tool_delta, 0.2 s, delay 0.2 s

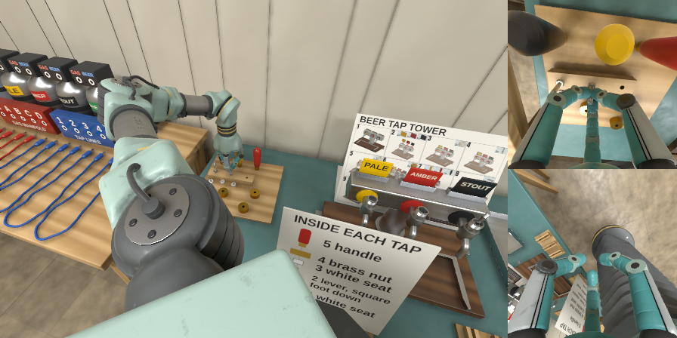R 444 299 -173, 0 100 0, -97 0 -26, 24, tips 0 -20 147, 17 10 147, -17 10 146. L -84 595 625, 0 100 0, 93 0 38, 3, tips 0 6 146, 9 -5 146, -10 -5 146. Base. Head 67 44. Camera 670, 0 70 72, 100 0 0

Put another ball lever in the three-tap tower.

R500500500500500500499t500500500i499500500m500500500 L473519441500500501497t500492496i489505494m510505494 B500500500 E499500
